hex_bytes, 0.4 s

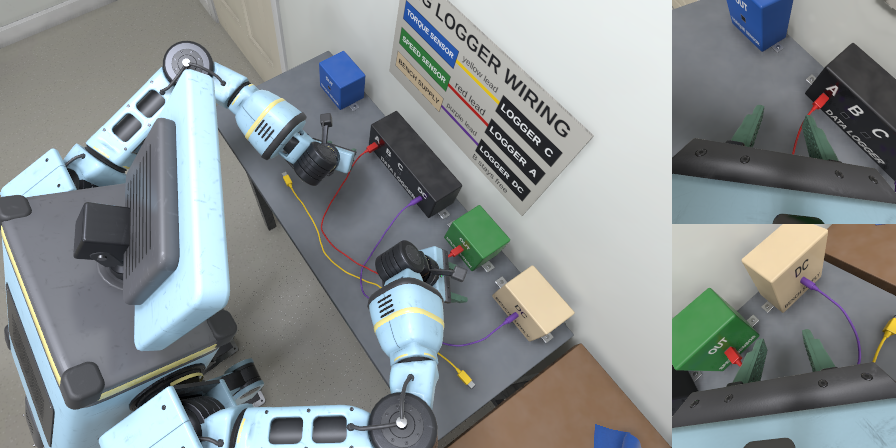R 270 951 278, 72 69 -1, -3 2 -100, 51. L 9 951 635, 27 71 65, 93 -1 -37, 55. Base. Camera 1836, 0 91 41, 100 0 0

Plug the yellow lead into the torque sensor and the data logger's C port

858BEF83F54E819A7E8A069A59269DA8F7F2552807800800800
